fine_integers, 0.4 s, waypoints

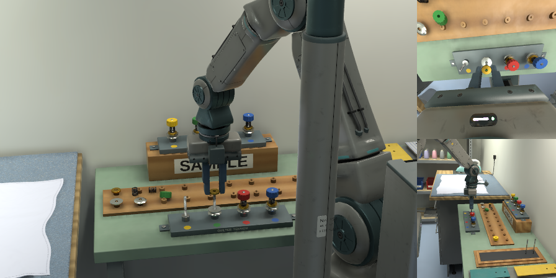R 471 163 89, 0 0 -100, -8 -100 0, 22. Base. Camera -845 465 791, 90 -20 -40, -22 -97 -2
47062,16257,8907,-31343,1326,-19,2177,0,0,0

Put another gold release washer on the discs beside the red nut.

47068,16288,6746,-31341,1321,-44,0,-10,1,-2
